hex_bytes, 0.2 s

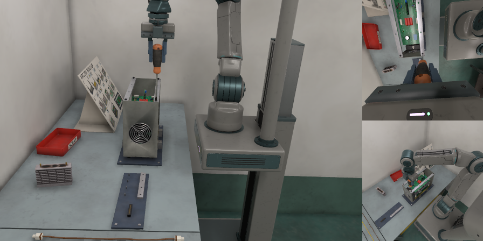R -70 236 1142, 0 100 0, 100 0 4, 33. Base. Camera 639, 2 38 93, 100 -6 0

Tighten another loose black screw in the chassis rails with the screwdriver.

8048047B5800800800CB2800800800
